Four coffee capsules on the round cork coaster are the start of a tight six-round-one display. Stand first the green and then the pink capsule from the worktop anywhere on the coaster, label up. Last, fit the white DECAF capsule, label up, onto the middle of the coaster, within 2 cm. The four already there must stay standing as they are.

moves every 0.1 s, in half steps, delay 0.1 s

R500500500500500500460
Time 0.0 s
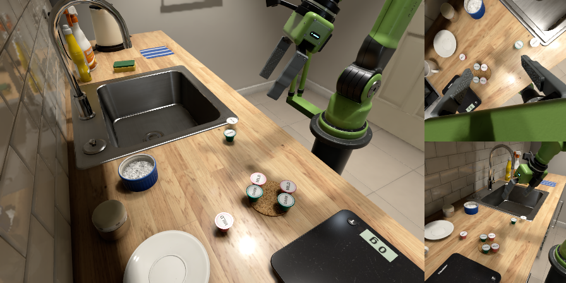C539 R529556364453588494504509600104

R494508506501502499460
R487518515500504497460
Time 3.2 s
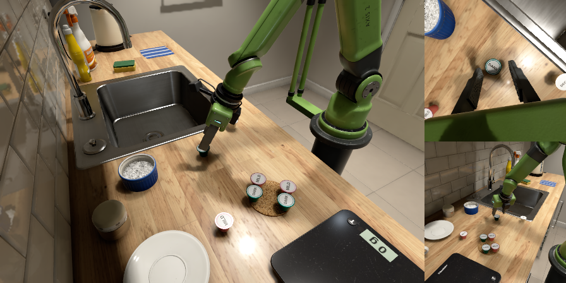C539 R493602371461592507517500599052

hold
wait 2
R494510497
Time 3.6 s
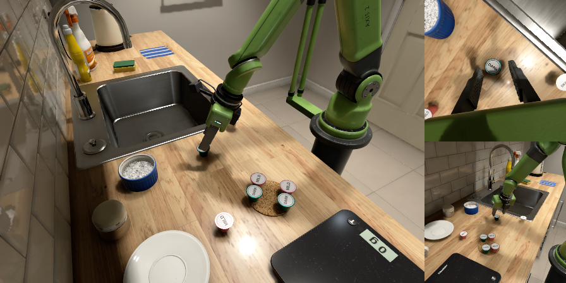C539 R493603371461592507517500599052

R489520494
R489528494
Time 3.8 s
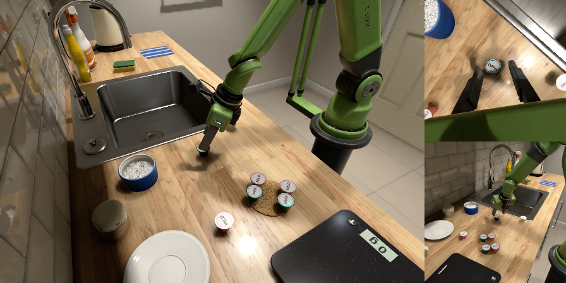C539 R493603371461592507517500599052

R492528497
R496522499
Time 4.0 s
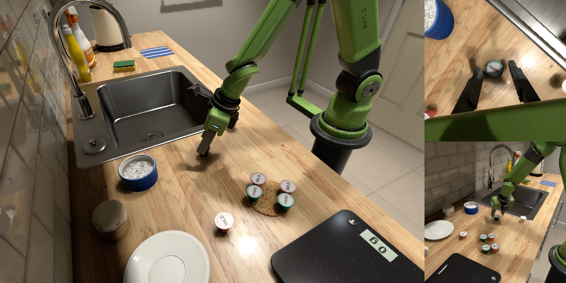C539 R492606371461592507517500599052

R499514499
R500506500
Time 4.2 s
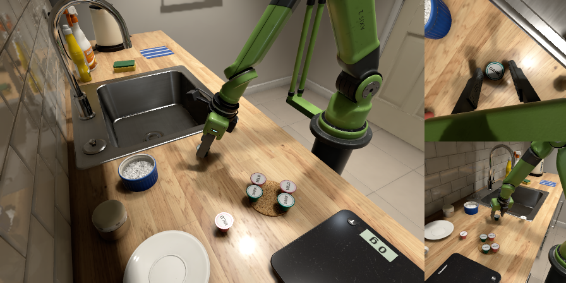C539 R491608370461592507517500599052

hold
hold
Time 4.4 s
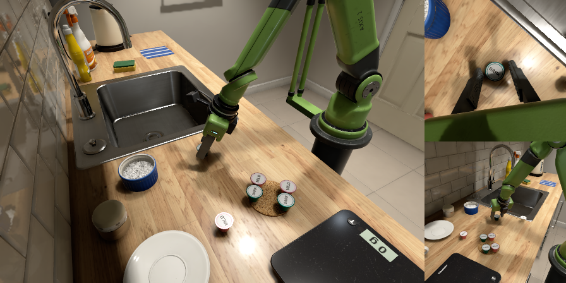C539 R491609370461592507517500598052

R500500500500500500480
hold
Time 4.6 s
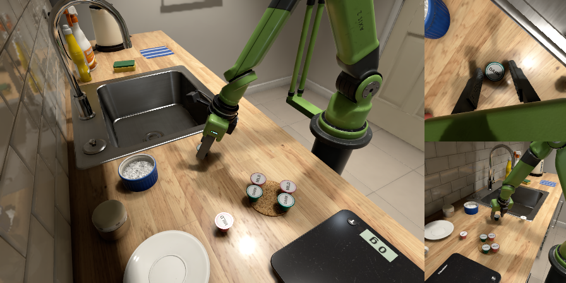C539 R491609370461592507517500599052

hold
hold
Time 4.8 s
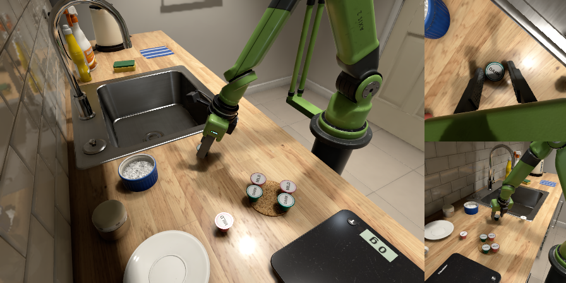C539 R491609370461592507517500599041

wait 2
R500500500500500500495
hold
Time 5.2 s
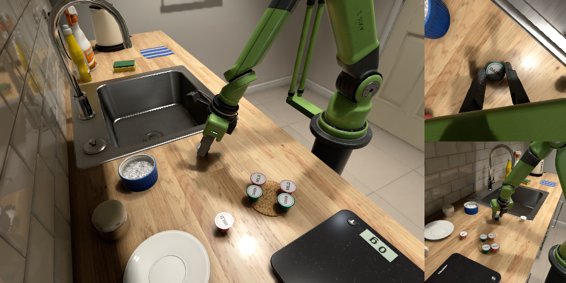C539 R491609370461592507517500599036

hold
hold
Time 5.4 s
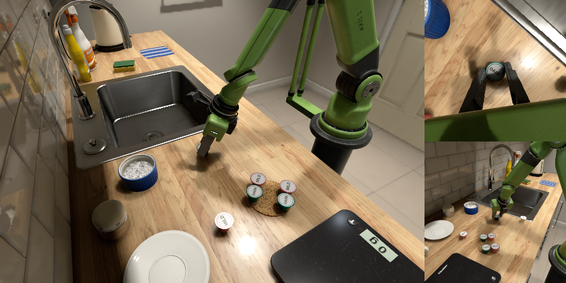C539 R491609370461592507517500599036

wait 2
R500484500
R501464499
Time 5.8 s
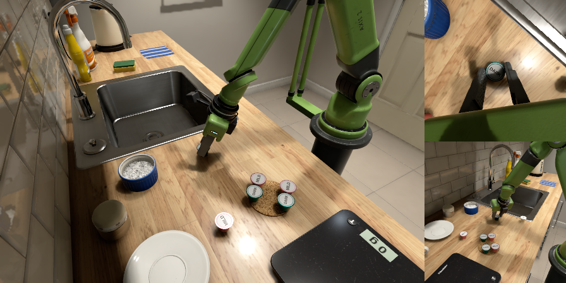C539 R491609370461592507517500599036

R506438494500502500500
R517426489500504500500
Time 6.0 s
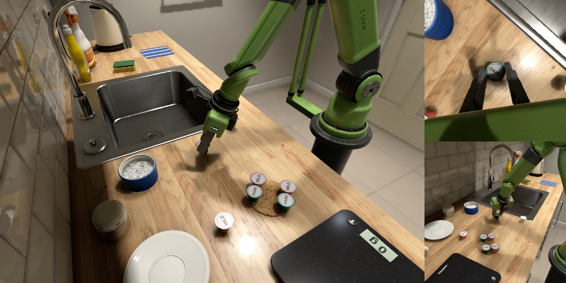C539 R491605370461592507517500598036

R546442469500508500500
R577472450501510499500
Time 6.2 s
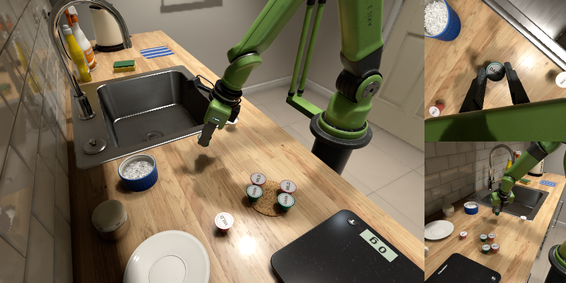C539 R493597369461592507519500598036

R598494437501510499500
R601500434499510499500
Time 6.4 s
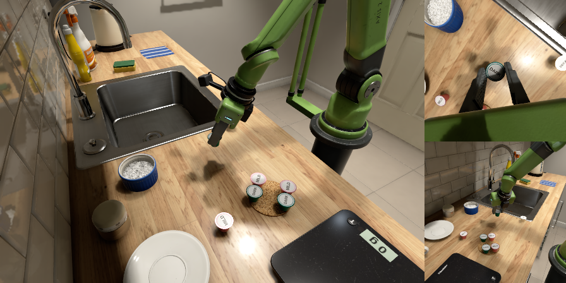C539 R501595364462592509522499597036

R602502433499512499500
R601504434499512499500
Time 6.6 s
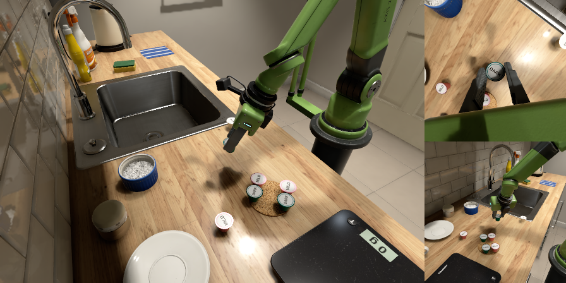C539 R511595357462592510526500597036

R598506437500512500500
R590508443499510499500
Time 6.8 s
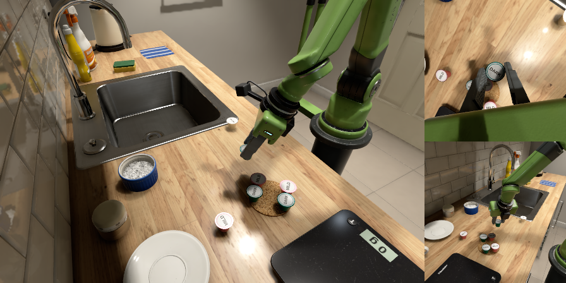C539 R521595351462592512529500596036

R571512453499510499500
R551514467499508499500
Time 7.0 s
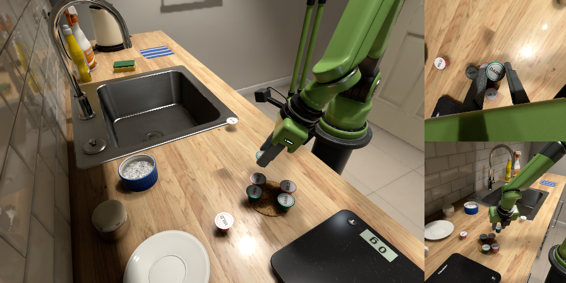C539 R529596346462592513532500595036

R527514482
R511512492
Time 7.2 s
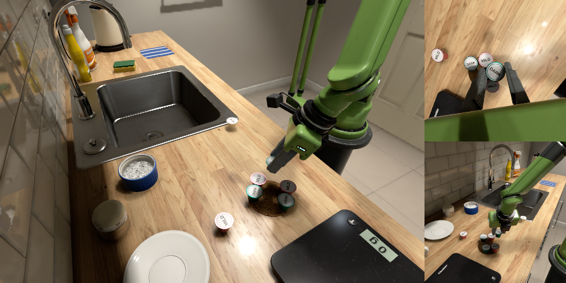C539 R533597343463592514535500594036

hold
R500504500
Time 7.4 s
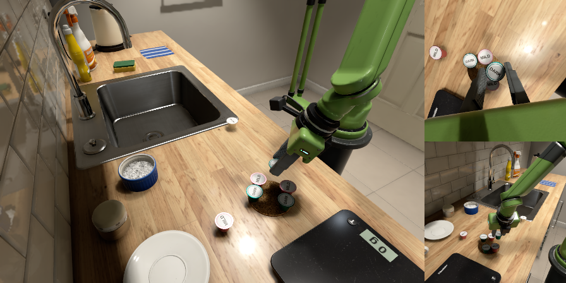C539 R534598342463592514535500594036

hold
hold
hold
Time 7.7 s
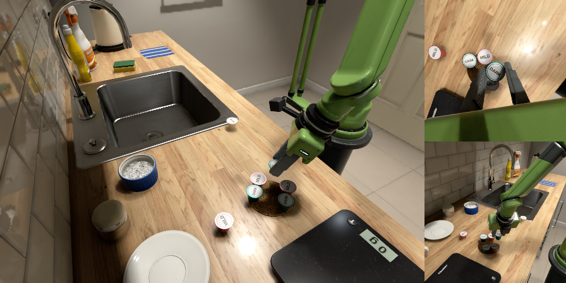C539 R534598342463592514535500594036

R500512500
R500522500
R500532500
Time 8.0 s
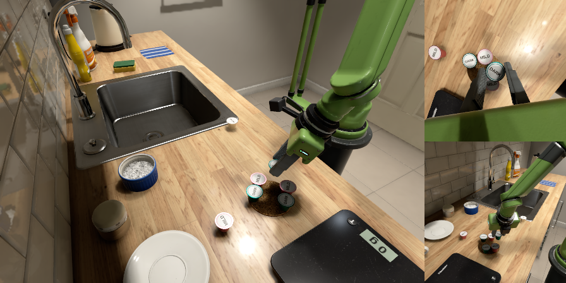C539 R534599342463592513535500594036

R500534500
R500532500
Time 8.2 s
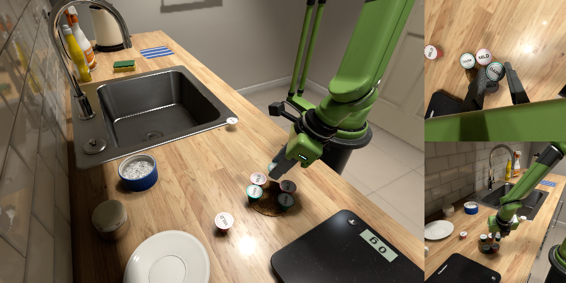C539 R534602342463592514535500594036

R500526500
R500518500
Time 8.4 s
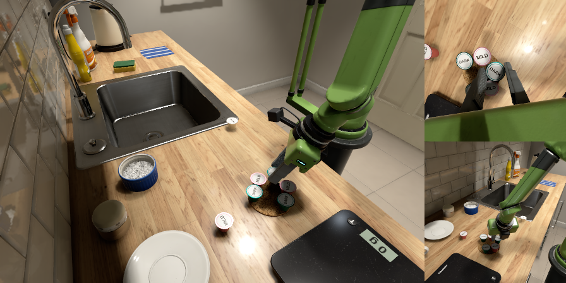C539 R534605342463592514535500594036

R500510500
R500504500
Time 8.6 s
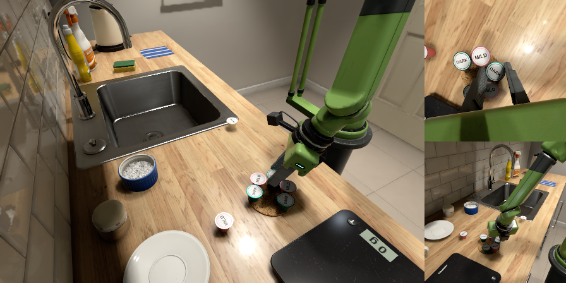C539 R534607342463592514535500594036

hold
hold
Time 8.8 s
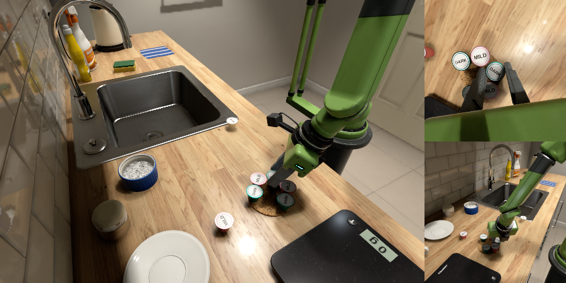C539 R534607342463592514535500594036

R500502500500500500510
R500502500500500500506
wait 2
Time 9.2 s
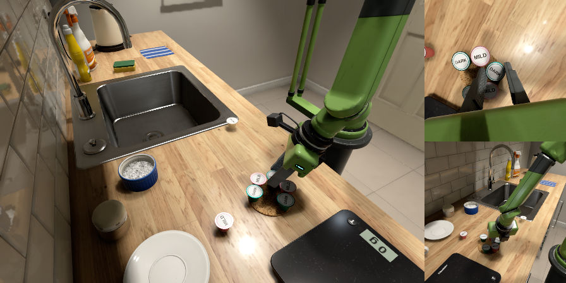C539 R534608342463592514535500594038

hold
hold
R500482500
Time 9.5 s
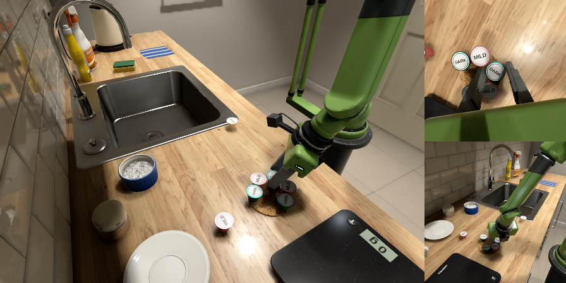C539 R534608342463592514535500594042

R497466497500498500500
R486448486500492500500
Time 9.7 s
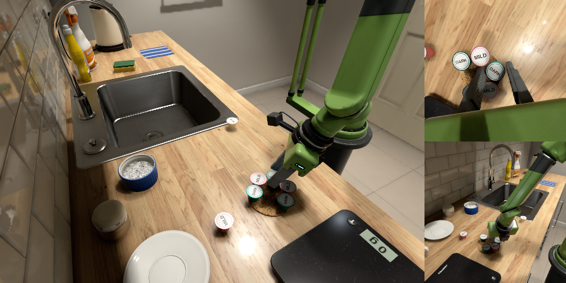C539 R534606342463592514535500594042

R469444471500484500510
R444458449501474501500
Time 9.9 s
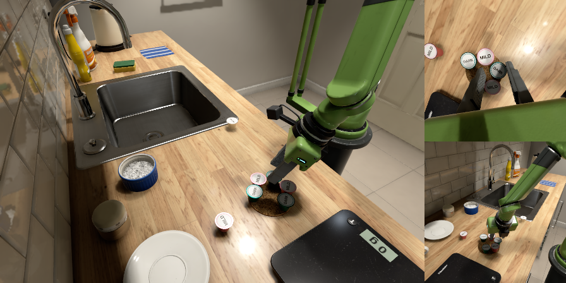C539 R532601341463592512532500595042

R424482431500466503500
R412498419500464503500
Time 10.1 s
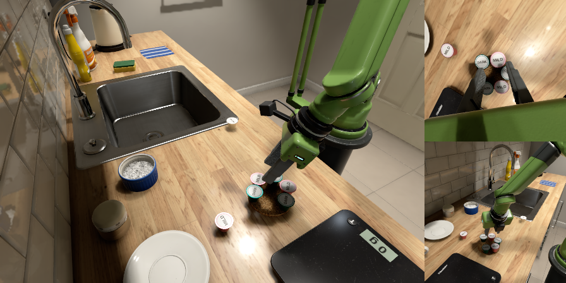C539 R527597336461592509523500597045

R409502416500462503500
R412506419500462503500
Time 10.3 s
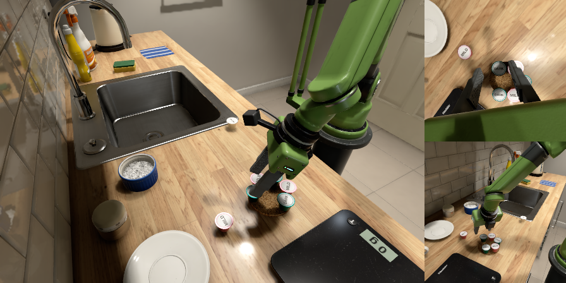C539 R518597328460592504512500599052

R420512424500462503500
R440520444500470503500
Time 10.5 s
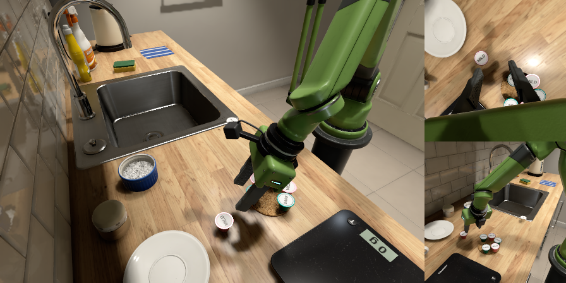C539 R512597322459591501502500600052

R461526463500478503500
R482524481499488501500
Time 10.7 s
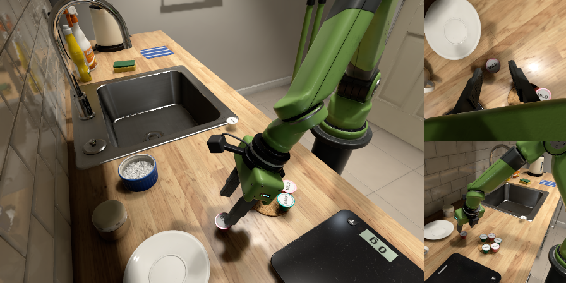C539 R505600315459591496489499599052

R493516493499494501500
hold
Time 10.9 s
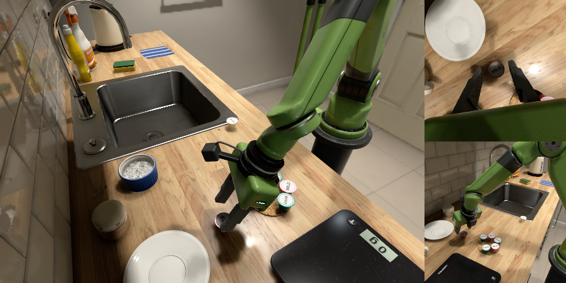C539 R503602314459591494486500599052

hold
hold
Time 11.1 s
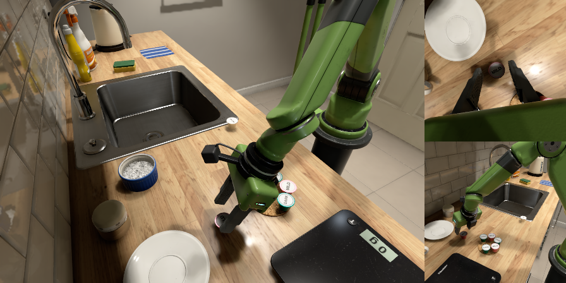C539 R503602314458591494485500599052

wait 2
R501510499
R501522499
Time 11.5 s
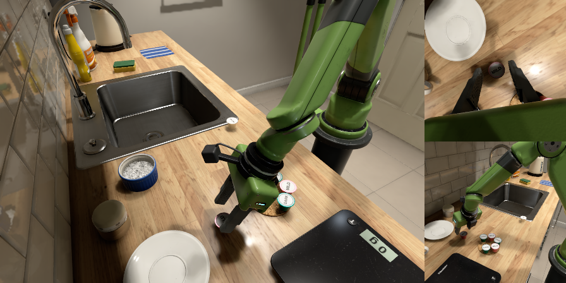C539 R503602314458591494486500599052

R503530500
R501528501
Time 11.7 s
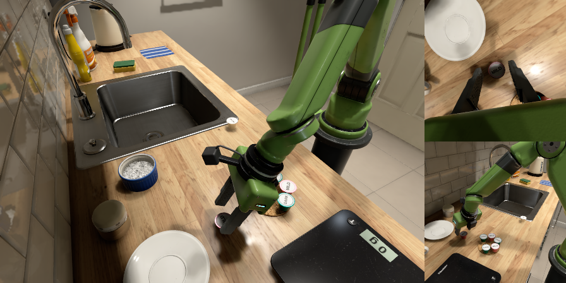C539 R503604313458591494486500599052

R500522500
R499514499
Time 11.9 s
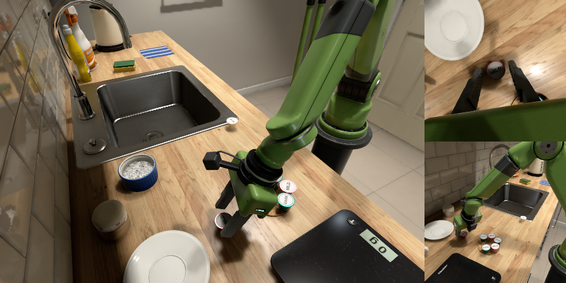C539 R503607314458591494486500599052

hold
R499502501
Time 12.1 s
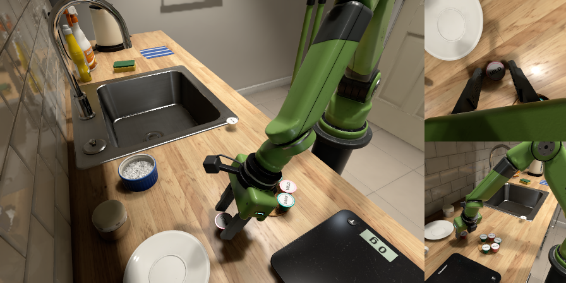C539 R503609313458591494486500599052

hold
R501500501500500500480
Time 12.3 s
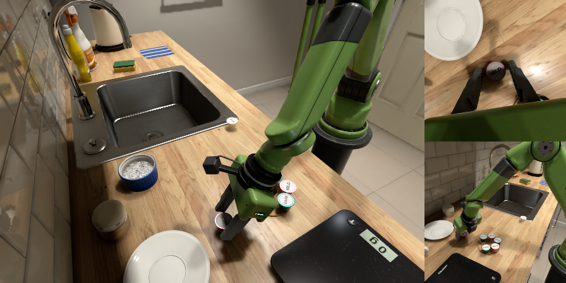C539 R503609313458591494486500599052

hold
R500500500
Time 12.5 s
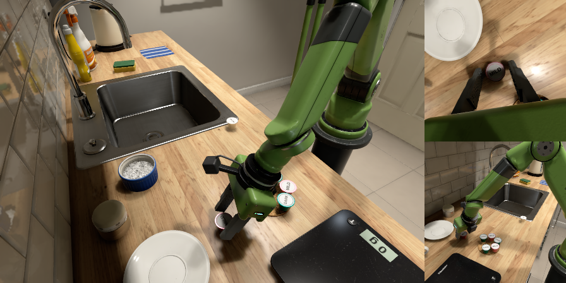C539 R503609314458591494486500599052

hold
hold
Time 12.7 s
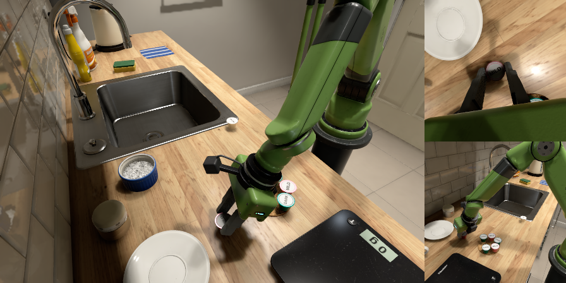C539 R503609314458591494486500599036

hold
R500500500500500500495
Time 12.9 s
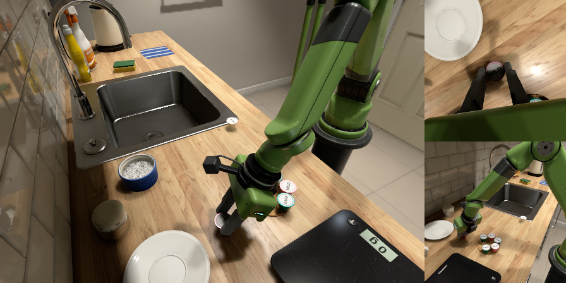C539 R503609314458591494486500599036

hold
hold
